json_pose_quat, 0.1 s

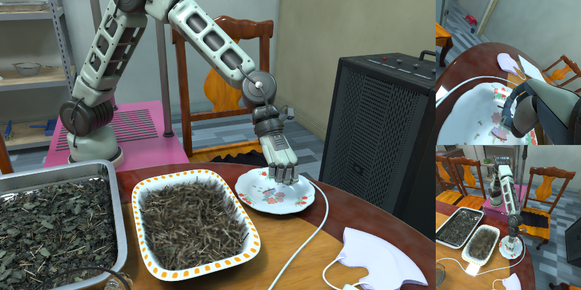R 850 365 37, 4 1 -100, 100 6 4, 0, tips 15 32 91, 17 42 92, 6 37 55, -8 34 49, -18 34 44. Camera 1377 40 451, -84 27 -46, 31 95 0
{"arm": {"position": [0.850, 0.365, 0.037], "rotation": [0.011, 0.685, 0.728, 0.017], "gripper": 0.000, "thumb": [0.015, 0.032, 0.091], "index": [0.017, 0.042, 0.092], "middle": [0.006, 0.037, 0.055], "ring": [-0.008, 0.034, 0.049], "little": [-0.018, 0.034, 0.044]}}

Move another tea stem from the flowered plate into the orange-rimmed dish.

{"arm": {"position": [0.856, 0.334, 0.061], "rotation": [0.011, 0.691, 0.722, 0.016], "thumb": [0.015, 0.036, 0.089], "index": [0.017, 0.038, 0.090], "ring": [-0.009, 0.035, 0.049], "little": [-0.017, 0.034, 0.044]}}
